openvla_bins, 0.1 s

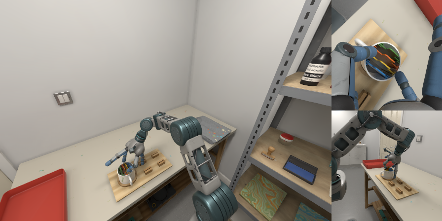R -220 303 700, -46 88 10, -58 -39 72, 57, tips 0 -39 158, 110 0 149, 0 37 157, -109 0 149. Base. Camera 724, 0 -88 -48

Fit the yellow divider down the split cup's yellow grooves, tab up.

130 115 119 128 137 133 96 128 128 128 129 128 127 128 128 128 126 128 127 128 128 128
